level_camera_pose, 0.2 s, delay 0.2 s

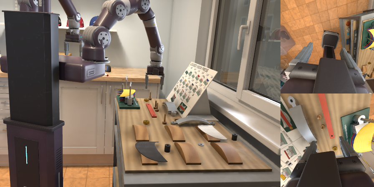R 100 315 1482, -1 100 0, -100 -1 -2, 78. L -406 165 1621, 0 100 0, 95 0 -30, 94. Base. Camera 455, 1 24 97, 100 -6 0
R525579620499600500400499498078 L399541655500600500595500470094 B500500500

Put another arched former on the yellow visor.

R545583618500600500401500489078
